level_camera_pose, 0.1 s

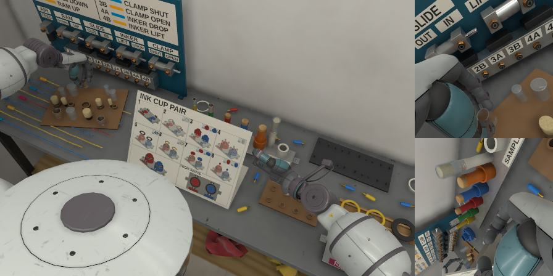R 146 869 611, -82 -26 51, 5 86 50, 11, tips 24 36 133, 26 80 136, 9 55 93. L -500 963 1027, 0 100 0, -36 1 -93, 15, tips 22 -39 153, 34 -75 154, 9 -74 154. Base. Camera 1059, 0 80 61, 100 -1 0
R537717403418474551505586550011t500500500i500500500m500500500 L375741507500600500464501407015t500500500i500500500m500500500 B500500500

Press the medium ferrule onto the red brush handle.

R537717403418474551504586550011t500501500 L380731505500600500464500407000t501492498i499504498m500505498
